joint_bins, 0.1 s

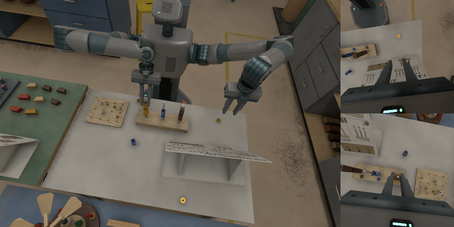R joints 127 24 -90 121 -77 87 96, 494 -39 994, 39 1 -92, 2 -100 0, 21. L joints 147 48 -121 92 -54 103 39, 524 359 1085, 0 0 -100, -1 100 0, 36. Torso joints 484. Base. Camera 998 110 1756, -52 -2 -85, -15 99 7

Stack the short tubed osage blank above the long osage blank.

128 128 128 128 128 128 128 72 128 128 128 128 128 128 128 72 128 128 128 128
